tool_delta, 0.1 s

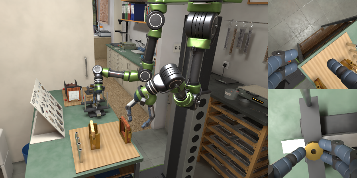R -251 632 1246, -14 99 -6, -38 0 92, 20, tips 0 -18 145, 12 18 147, -12 19 146. L 32 421 676, -24 97 -10, -93 -20 31, 46, tips 0 32 145, 12 -31 147, -12 -31 147. Base. Camera 1605, 2 38 93, 100 -4 0

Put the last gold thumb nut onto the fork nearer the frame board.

R498499503500500500485t500509497i500492498m500492498 L500500500500500500501t500500500i500500500m500500500
